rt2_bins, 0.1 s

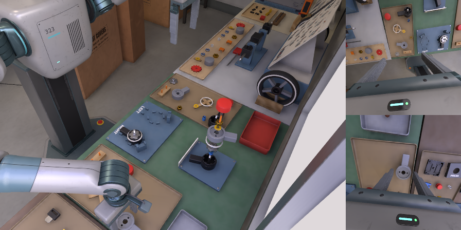R 683 -340 842, 0 0 -100, -5 -100 0, 70. L 498 256 1134, 0 0 -100, 0 -100 0, 128. Base. Camera 941 -518 1642, -35 58 -74, 83 55 4

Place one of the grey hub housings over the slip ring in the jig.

0 128 128 126 128 128 128 116 128 128 128 128 128 128 0 128 128 128
